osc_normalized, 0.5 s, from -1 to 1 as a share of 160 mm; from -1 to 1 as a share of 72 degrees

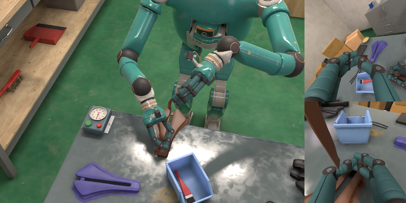R 715 -61 34, 62 55 -56, 66 -75 0, 0, tips 0 -2 140, 12 4 147, -12 -9 139. L 722 -25 308, 80 -51 -31, -57 -48 -67, 0, tips 0 3 145, 12 -2 147, -12 -1 146. Camera 1410 85 1089, -63 -18 -75, -25 97 -2

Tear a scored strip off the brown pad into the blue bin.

[0.000, 0.000, 0.000, 0.000, 0.000, 0.000, 1.00, 0.000, 0.000, 0.000, 0.000, 0.000, 0.000, 0.000, 0.000, 0.000, 0.000, 0.000, 0.000, 0.000, 0.000, 0.000, 1.00, 0.000, 0.000, 0.000, 0.000, 0.000, 0.000, 0.000, 0.000, 0.000]
